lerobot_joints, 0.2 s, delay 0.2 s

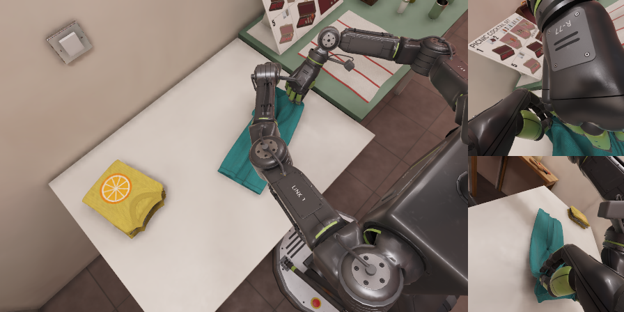R joints 60 44 -65 80 102 -72 -66, 495 -182 68, -1 1 -100, -4 100 1, 0, tips 16 43 122, 21 57 125, 4 56 125, -13 52 122, -27 54 110. L joints 72 -10 -83 37 79 -42 -11, 604 -158 64, 2 -5 -100, -59 81 -5, 0, tips 16 -45 122, 21 -58 125, 4 -57 125, -13 -54 122, -28 -56 109. Torso joints 434. Base. Camera 168 379 942, 34 -25 -91, -67 -74 -4
{"right_j1.pos": 59.6, "right_j2.pos": 43.5, "right_j3.pos": -65.0, "right_j4.pos": 80.1, "right_j5.pos": 102.2, "right_j6.pos": -71.8, "right_j7.pos": -66.2, "right_grip.pos": 0, "right_thumb_x.pos": 16.0, "right_thumb_y.pos": 43.5, "right_thumb_z.pos": 121.9, "right_index_x.pos": 21.4, "right_index_y.pos": 57.4, "right_index_z.pos": 124.9, "right_middle_x.pos": 4.2, "right_middle_y.pos": 56.4, "right_middle_z.pos": 124.8, "right_ring_x.pos": -12.6, "right_ring_y.pos": 52.0, "right_ring_z.pos": 122.1, "right_little_x.pos": -27.3, "right_little_y.pos": 53.7, "right_little_z.pos": 109.6, "left_j1.pos": 72.4, "left_j2.pos": -10.1, "left_j3.pos": -82.7, "left_j4.pos": 36.6, "left_j5.pos": 78.8, "left_j6.pos": -42.5, "left_j7.pos": -10.9, "left_grip.pos": 0, "left_thumb_x.pos": 15.5, "left_thumb_y.pos": -44.8, "left_thumb_z.pos": 121.5, "left_index_x.pos": 21.2, "left_index_y.pos": -58.1, "left_index_z.pos": 124.9, "left_middle_x.pos": 3.9, "left_middle_y.pos": -56.7, "left_middle_z.pos": 124.8, "left_ring_x.pos": -12.7, "left_ring_y.pos": -54.1, "left_ring_z.pos": 122.0, "left_little_x.pos": -28.0, "left_little_y.pos": -55.5, "left_little_z.pos": 109.3, "t1.pos": 433.9, "forward.pos": 0.0, "left.pos": 0.0, "turn_left.pos": 0.0}

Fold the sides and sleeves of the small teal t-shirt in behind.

{"right_j1.pos": 58.6, "right_j2.pos": 43.5, "right_j3.pos": -64.8, "right_j4.pos": 79.4, "right_j5.pos": 102.3, "right_j6.pos": -70.9, "right_j7.pos": -67.2, "right_grip.pos": 0, "right_thumb_x.pos": 17.4, "right_thumb_y.pos": 55.6, "right_thumb_z.pos": 116.8, "right_index_x.pos": 20.2, "right_index_y.pos": 48.5, "right_index_z.pos": 121.7, "right_middle_x.pos": 4.5, "right_middle_y.pos": 51.9, "right_middle_z.pos": 122.7, "right_ring_x.pos": -12.6, "right_ring_y.pos": 52.7, "right_ring_z.pos": 122.1, "right_little_x.pos": -27.1, "right_little_y.pos": 54.2, "right_little_z.pos": 109.6, "left_j1.pos": 71.8, "left_j2.pos": -11.8, "left_j3.pos": -82.7, "left_j4.pos": 33.6, "left_j5.pos": 78.6, "left_j6.pos": -42.1, "left_j7.pos": -11.2, "left_grip.pos": 0, "left_thumb_x.pos": 16.9, "left_thumb_y.pos": -53.1, "left_thumb_z.pos": 118.4, "left_index_x.pos": 20.6, "left_index_y.pos": -51.1, "left_index_z.pos": 122.7, "left_middle_x.pos": 4.1, "left_middle_y.pos": -53.9, "left_middle_z.pos": 123.7, "left_ring_x.pos": -12.7, "left_ring_y.pos": -54.0, "left_ring_z.pos": 122.0, "left_little_x.pos": -28.0, "left_little_y.pos": -55.5, "left_little_z.pos": 109.3, "t1.pos": 434.0, "forward.pos": -0.1, "left.pos": 0.0, "turn_left.pos": 0.0}
